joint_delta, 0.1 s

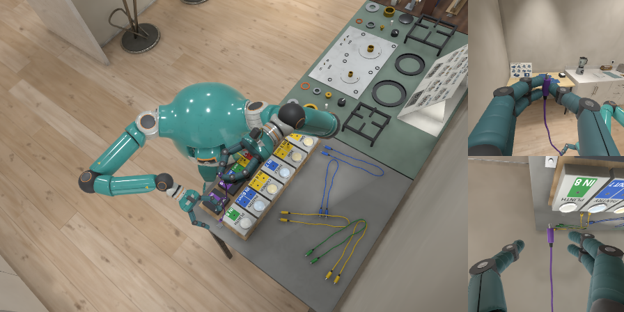R joints 93 64 -68 137 49 -45 -39, 429 30 147, 43 72 -55, -86 50 -1, 69, tips 0 -44 146, 12 43 147, -12 42 146. L joints 132 82 -49 84 -62 57 -87, 492 165 666, 64 -76 -9, -76 -65 0, 6, tips 0 12 145, 12 -11 146, -12 -12 146. Torso joints 441. Base. Camera 881 305 1475, -47 -13 -87, -2 99 -13

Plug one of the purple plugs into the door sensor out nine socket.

R500500500500500500500501t500500500i500500500m500500500 L500500500500500500500494t500485493i500514494m500512495 B500500500
